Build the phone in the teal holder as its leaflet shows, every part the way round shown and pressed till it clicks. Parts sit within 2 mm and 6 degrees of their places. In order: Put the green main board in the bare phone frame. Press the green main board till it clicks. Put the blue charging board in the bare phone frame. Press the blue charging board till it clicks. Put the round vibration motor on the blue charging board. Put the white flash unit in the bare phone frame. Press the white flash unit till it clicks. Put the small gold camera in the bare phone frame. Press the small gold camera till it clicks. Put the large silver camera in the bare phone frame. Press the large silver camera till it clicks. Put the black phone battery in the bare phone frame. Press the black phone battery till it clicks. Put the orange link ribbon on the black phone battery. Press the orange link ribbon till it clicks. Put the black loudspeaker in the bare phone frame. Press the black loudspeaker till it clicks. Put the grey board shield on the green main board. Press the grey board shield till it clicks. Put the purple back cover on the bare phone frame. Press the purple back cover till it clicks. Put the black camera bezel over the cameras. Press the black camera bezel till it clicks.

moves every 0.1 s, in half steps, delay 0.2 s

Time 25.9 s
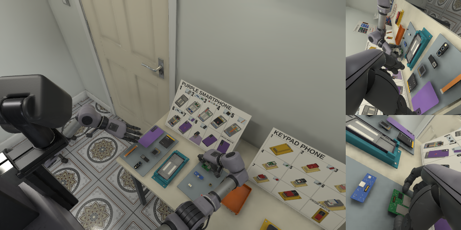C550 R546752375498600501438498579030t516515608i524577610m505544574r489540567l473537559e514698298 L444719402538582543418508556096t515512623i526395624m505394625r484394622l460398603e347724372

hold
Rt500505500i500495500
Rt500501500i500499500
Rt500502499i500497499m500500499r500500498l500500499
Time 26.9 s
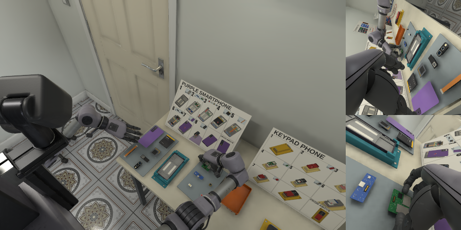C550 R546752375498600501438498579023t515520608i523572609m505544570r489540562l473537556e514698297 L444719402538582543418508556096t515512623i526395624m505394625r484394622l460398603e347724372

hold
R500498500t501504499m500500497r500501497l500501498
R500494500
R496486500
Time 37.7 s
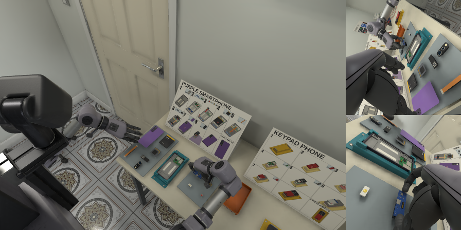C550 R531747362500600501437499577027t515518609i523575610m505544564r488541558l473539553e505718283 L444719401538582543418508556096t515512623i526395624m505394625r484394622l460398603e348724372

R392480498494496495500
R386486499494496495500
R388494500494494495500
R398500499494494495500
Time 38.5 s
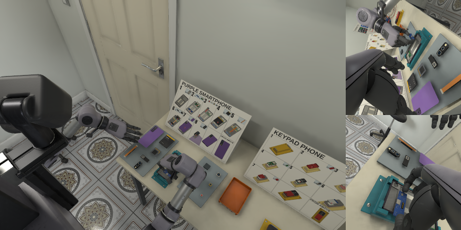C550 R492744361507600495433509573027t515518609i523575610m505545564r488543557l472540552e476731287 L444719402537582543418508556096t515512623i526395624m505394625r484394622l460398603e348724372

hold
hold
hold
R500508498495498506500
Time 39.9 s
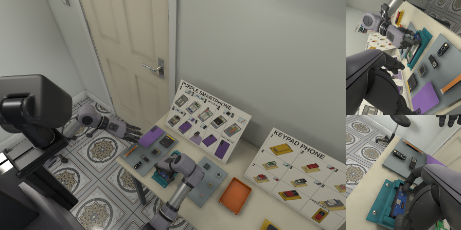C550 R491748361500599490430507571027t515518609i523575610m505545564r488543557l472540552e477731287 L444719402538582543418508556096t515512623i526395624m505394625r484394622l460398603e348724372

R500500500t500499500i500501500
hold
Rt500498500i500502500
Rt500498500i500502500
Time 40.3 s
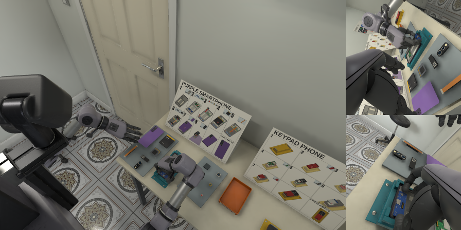C550 R491748361499599490430507571028t515517609i524576610m505545564r488543557l472540552e477731287 L444719402538582543418508556096t515512623i526395624m505394625r484394622l460398603e348724372

Rt500498500
Rt500498500
hold
R500496500
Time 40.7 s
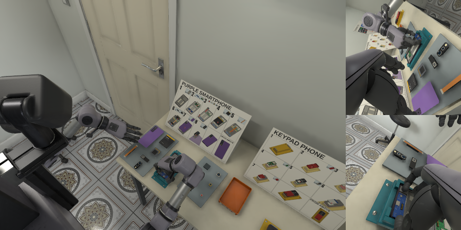C550 R491748361499599490430507571031t515515609i524578610m505545564r488543557l472540552e477731287 L444719402538582543418508556096t515512623i526395624m505394625r484394622l460398603e348724372

R500490500t500499500m500500501r500500501l500500501
R500484502t501500500m500499505r500498504l500499504
R500482502m500499507r500498506l500499505
R500488500t501501500m500499507r500498506
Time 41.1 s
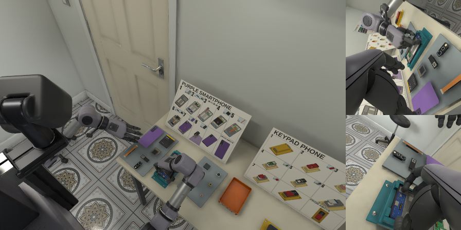C550 R491747361499599490430507571032t515514609i524578610m505544565r488542558l472539553e477730288 L444719401538582543418508556096t515512623i526395624m505394625r484394622l460398603e348724372

Rt500501500m500500505r500499505l500499504
Rm500500503
Rm500500502r500500502
R500500502
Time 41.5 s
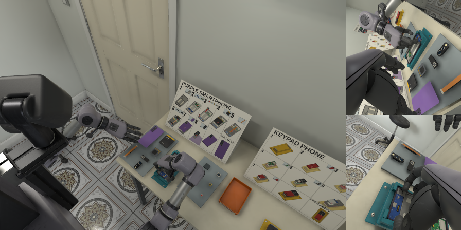C550 R491745361499599490430507571030t516515609i524578610m505543573r489540565l473538559e478730289 L444719401538582543418508556096t515512623i526395624m505394625r484394622l460398603e348724372

R493500505508500505500
R485500511517502510500
R476504518521504514500
R472508521521504514500
R478508516521502514500
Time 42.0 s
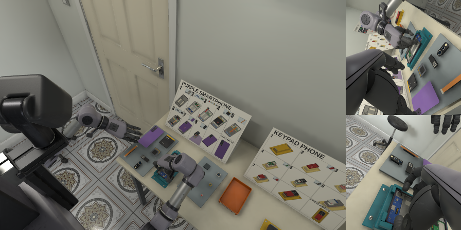C550 R489745363495600497430499572030t515515609i524578610m505543574r489540566l473538559e476731286 L444719402538582543418508556096t515512623i526395624m505394625r484394622l460398603e348724372

R489510507521502514500
R498510500
R500512498
R500508502502500500500
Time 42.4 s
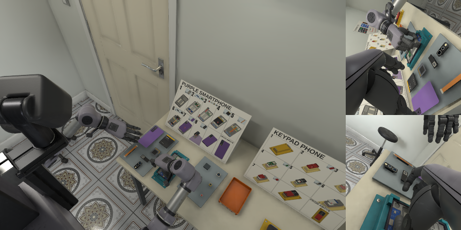C550 R485747366485598511433482572030t515515609i524578610m505543574r489540566l473538559e475733282 L444719402538582543418508556096t515512623i526395624m505394625r484394622l460398603e348724372

R500508502
R500512500
R498514498
hold
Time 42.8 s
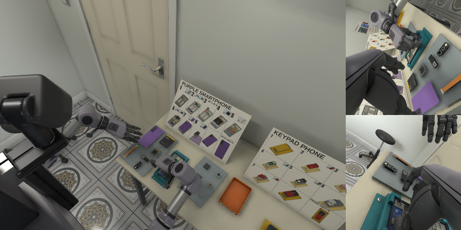C550 R485748366485598512433481572030t516516608i524578610m505543574r489540566l473538559e474734282 L444719402538582543418508556096t515512623i526395624m505394625r484394622l460398603e348724372

R498510498
R498500498t499499501
R500488496t499498501
R513474491
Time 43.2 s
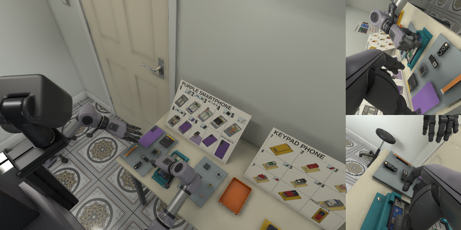C550 R485748366486598512433482572029t516516608i524578610m505543574r489540566l473538559e474734282 L444719402538582543418508556096t515512623i526395624m505394625r484394622l460398603e348724372

R527466486t500499500
R523476490t500501500
hold
hold
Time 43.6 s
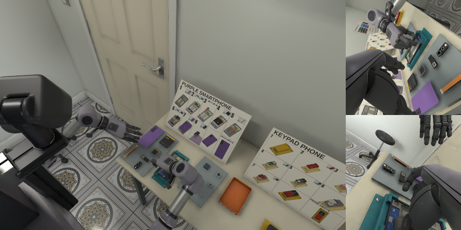C550 R489743364485598512433481572031t515515609i524578610m505543574r489540566l473538559e479733281 L444719402538582543418508556096t515512623i526395624m505394625r484394622l460398603e348724372

hold
R523490488498502498500t500501500i500498500
R547480474496502498500t500505500i499495500
R574480457496502496500t500508500i499492500
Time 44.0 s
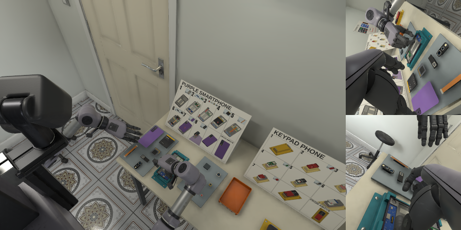C550 R488743364485598512433481572030t515515609i524578610m505543574r489540566l473538559e480732281 L444719402538582543418508556096t515512623i526395624m505394625r484394622l460398603e348724372

R589488448494504495500t500510500i499490500
R598498443495504493500t500511500i499489500
R598502445495504493500i499495500
R596508445495504493500t500506500i499495500
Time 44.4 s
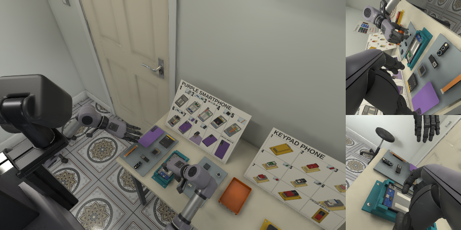C550 R504739355488599509434485574017t515524609i523568610m505543574r489540566l473538559e494729273 L444719401538582543418508556096t515512623i526395624m505394625r484394622l460398603e348724372

R596512445495504493500t501495499i500497499
R589516448495504493500t501504496i499488494m500500498r500500498l500500498
R581520453494504495500t500496500i500499500m500500501r500499500l500500501
R557522467496504496500t500502500m500500501r500500501l500500501
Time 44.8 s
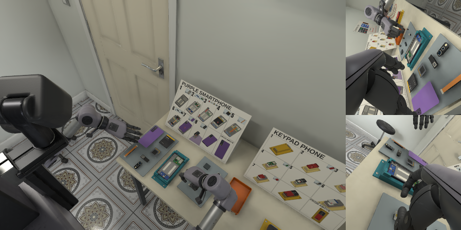C550 R524741343493600506436491576009t516528609i522562609m505543574r489540566l473538559e506723263 L444719402538582543418508556096t515512623i526395624m505394625r484394622l460398603e348724372

R538522477i500503502m500500501r500500501l500500501
R515516489t501510496i499491495m500500498r500501498l500500498
R504508496t500502500i500501500m500501500r500501500l500500499
Rr500500501l500500501
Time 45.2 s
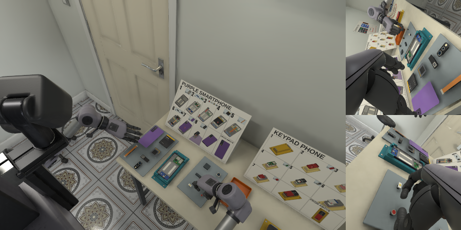C550 R535745337495600504437493577007t516530608i522560609m505543574r489540566l473538560e510721259 L444719401538582543418508556096t515512623i526395624m505394625r484394622l460398603e348724372

Rm500500501l500500501
hold
R500506500
R500514500
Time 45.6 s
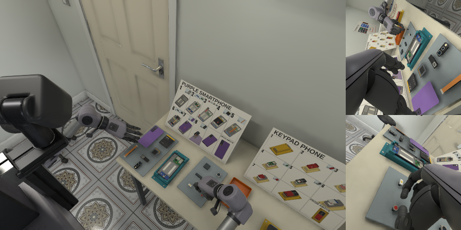C550 R535746337495600504437494577006t516532608i522561609m505544574r489540566l473538560e510721259 L444719402538582543418508556096t515512623i526395624m505394625r484394622l460398603e348724372

R500524500
R500528500
R500520500
R500510500
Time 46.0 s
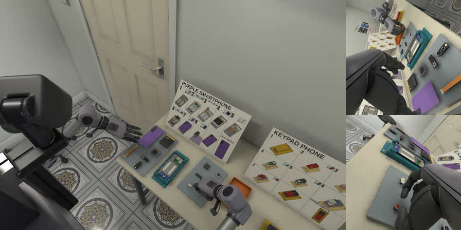C550 R535749337495600504437494577006t516531608i522561609m505544574r489540566l473538559e509722259 L444719402538582543418508556096t515512623i526395624m505394625r484394622l460398603e348724372

hold
hold
Rt500503500i500499500
Rt500506500i500495500
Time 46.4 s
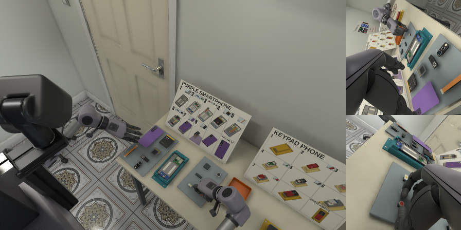C550 R535751337495600504437494577006t516531608i522561609m505544574r489540566l473538559e508722259 L444719402538582543418508556096t515512623i526395624m505394625r484394622l460398603e348724372

hold
Ri500495500
Rt500502500i500495500
Rt500498500i500499500
Rt501501498i500497498m500500498r500500498l500500499
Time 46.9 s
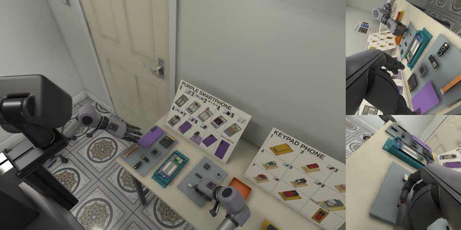C550 R535751337495600504437494577000t516537608i522557610m505544574r489540566l473538559e508722259 L444719402538582543418508556096t515512623i526395624m505394625r484394622l460398603e348724372

Rt501503498m500500497r500500497l500500497
Rt501505498i500496498m500500497
Rm500500497r500500497
Rm500500497r500500497l500500498
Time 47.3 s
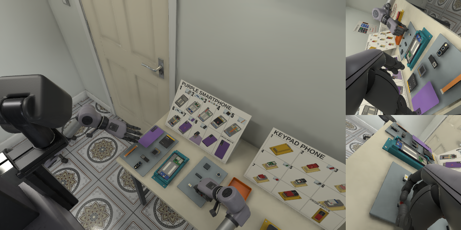C550 R535751337495600504437494577000t516536608i522555609m505544572r489540564l473538558e508722259 L444719401538582543418508556096t515512623i526395624m505394625r484394622l460398603e348724372

Rm500500497l500500498
Rm500500497r500500497l500500498
Rt500504498m500500497l500501498
R500496500
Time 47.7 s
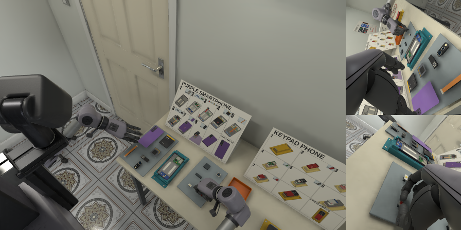C550 R535751337495600504437494577000t516536608i522556610m505544568r489540561l473538555e508722259 L444719402538582543418508556096t515512623i526395624m505394625r484394622l460398603e348724372

R500490502m500501498r500501498l500501498
R496482504
R487478509
R466474519
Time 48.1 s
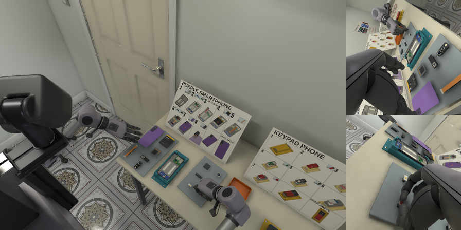C550 R535750337495600504437494578000t515536608i522556610m505544565r488541559l473539553e509722259 L444719401538582543418508556096t515512623i526395624m505394625r484394622l460398603e348724372

R447474529
R428478540498498500500
R417482547
R415486550
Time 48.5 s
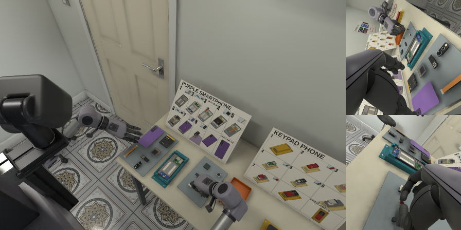C550 R527745341495600504437494577000t515536608i522556610m505545565r488541558l473539552e505724263 L444719401538582543418508556096t515512623i526395624m505394625r484394622l460398603e348724372

R413488550
R411492550
R413496550
R413500550
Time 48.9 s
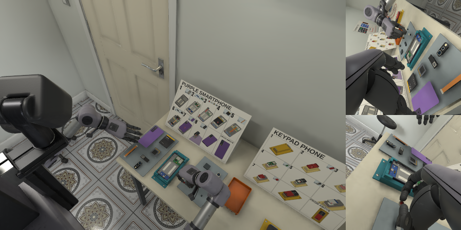C550 R508742352496600503436495577000t515536608i522555610m505545565r488541558l473539552e493729273 L444719402537582543418508556096t515512623i526395624m505394625r484394622l460398603e348724372

R415502548502498500500
R424506543
R434510536
R458512524
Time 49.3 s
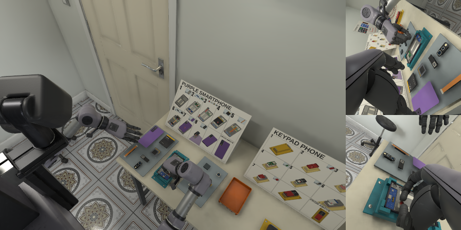C550 R492742361496600504436494577000t515536608i522555610m505545565r488541558l473539552e478732283 L444719402537582543418508556096t515512623i526395624m505394625r484394622l460398603e348724372

R475512514
R491510505
R498504502
hold
